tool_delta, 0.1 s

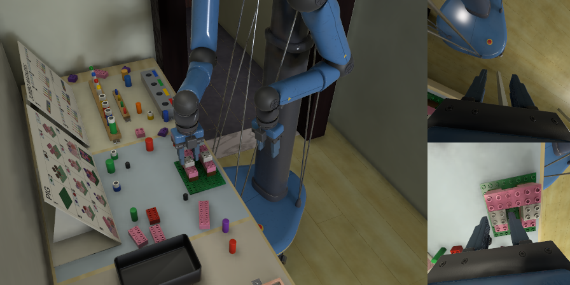R -81 979 1023, 0 100 0, 92 0 38, 39. L 185 977 1064, 12 99 8, 72 -3 -69, 46. Base. Camera 1056, 0 67 75, 100 0 0

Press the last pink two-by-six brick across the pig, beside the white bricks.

R520507479499500506507 L448498497501496484500
